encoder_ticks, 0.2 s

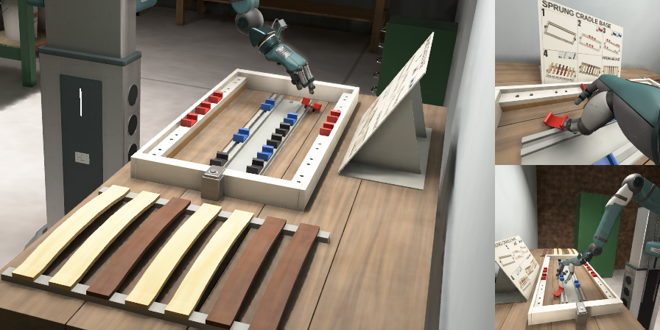R joints 101 55 106 -32 38, -23 -614 78, 31 -38 -87, -65 -75 10, 23, tips 15 20 124, 15 73 125, 6 44 75. Torso joints 716. Base. Camera -1858 -962 649, 88 24 -40, 29 -95 7
3195,2672,3257,1688,2486,23,15,20,124,15,73,125,6,44,75,716,0,0,2048

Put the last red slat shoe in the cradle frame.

3197,2672,3256,1689,2485,23,15,20,124,15,73,125,6,44,75,716,17,0,2048
